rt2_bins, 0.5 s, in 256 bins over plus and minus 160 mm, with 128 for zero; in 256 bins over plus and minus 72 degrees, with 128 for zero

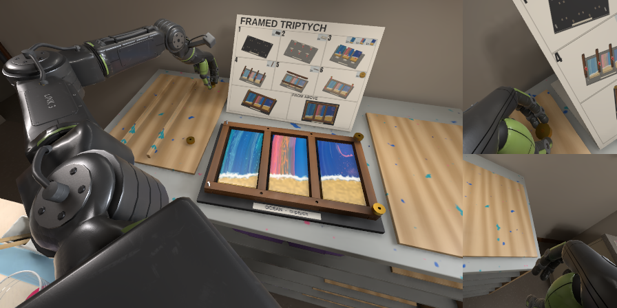R 441 -265 212, -1 0 -100, 100 1 -1, 28, tips 15 25 124, 24 68 126, 6 69 125, -10 40 66, -21 39 60. L 454 611 82, 12 -18 -98, -87 -49 -1, 18, tips 15 -31 124, 24 -63 124, 6 -64 124, -10 -43 56, -22 -42 51. Base. Head 49 50. Camera 71 60 495, 42 49 -77, 76 -65 0

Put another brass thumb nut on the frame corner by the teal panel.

0 128 128 128 128 128 128 179 128 128 128 128 128 128 128 128 128 128 128 128 128 128 128 84 44 127 128 128 120 245 128 128 128 128 128 128 128 128 128 128 128 128 128 128 128 128 128 128 128 128
